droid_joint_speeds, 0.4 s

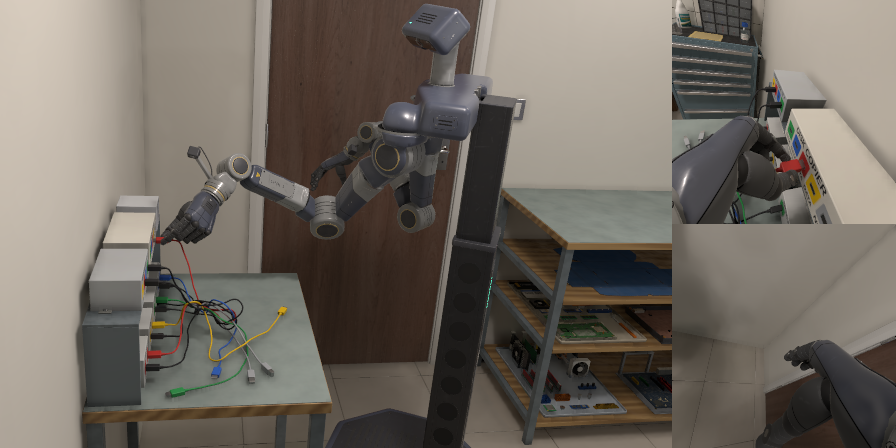R joints 27 5 -3 128 14 -98 -17, 389 -280 134, 0 0 -100, 100 0 0, 96, tips 15 -12 123, 21 106 124, 4 106 125, -13 107 122, -28 104 102. L joints -17 44 49 90 -69 -69 95, 538 493 219, 63 38 -68, 52 -86 0, 3, tips 16 -34 125, 15 -60 126, 7 -45 63, -10 -43 56, -22 -41 51. Torso joints 661. Base. Camera -224 1760 834, 26 -90 -36, -95 -30 8

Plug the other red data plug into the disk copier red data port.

[0.00, 0.01, 0.00, -0.01, 0.00, 0.00, 0.00, 0.00, 0.000, 0.000, 0.000, 0.000, 0.000, 0.000, 0.000, 0.000, 0.000, 0.000, 0.000, 0.000, 0.000, 0.000, 0.000, 0.02, 0.02, -0.01, -0.05, -0.01, 0.01, 0.03, 1.00, 0.000, 0.000, 0.000, 0.000, 0.000, 0.000, 0.000, 0.000, 0.000, 0.000, 0.000, 0.000, 0.000, 0.000, 0.000, 0.000, 0.000, 0.000, 0.000]
